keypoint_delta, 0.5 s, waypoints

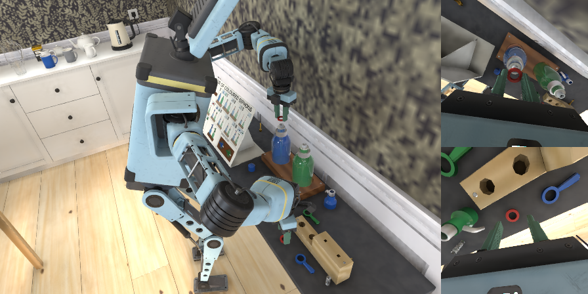R 124 898 651, 0 100 -1, 15 -1 -99, 52. L 177 684 1066, 1 100 2, 66 1 -75, 30. Base. Camera 941, -7 61 79, 99 11 0

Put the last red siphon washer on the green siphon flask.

R501516503 L500513499480500522519501478 B500500500
